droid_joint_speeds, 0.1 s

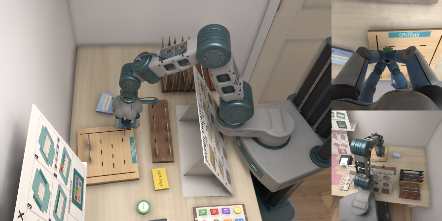R joints 26 2 19 113 -1 43 -56, 548 -241 911, 8 -2 -100, 87 49 6, 3, tips 0 -11 157, 11 0 156, 0 11 156, -12 0 157. Torso joints 588. Base. Camera 776 471 2017, -29 -52 -80, -91 40 7

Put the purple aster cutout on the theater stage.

[-0.26, -0.10, 0.37, -0.63, -0.02, 0.27, 0.32, 1.00, 0.000, 0.000, 0.000, 0.000, 0.000, 0.000, 0.000, 0.000, 0.000, 0.000, 0.000, 0.000, 0.000, 0.000, 0.000, 0.00]
